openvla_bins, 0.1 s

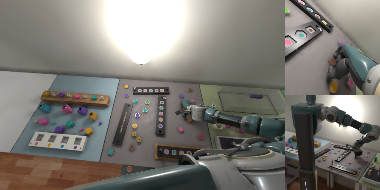R 272 108 807, 0 53 85, -1 -85 53, 22, tips 17 21 107, 17 73 108, 6 44 74, -10 40 66, -21 39 60. Base. Camera 753, 0 -52 -85

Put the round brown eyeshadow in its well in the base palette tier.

128 129 129 128 128 128 58 128 128 128 128 128 128 128 128 128 128 128 128 128 128 128 128 128 128
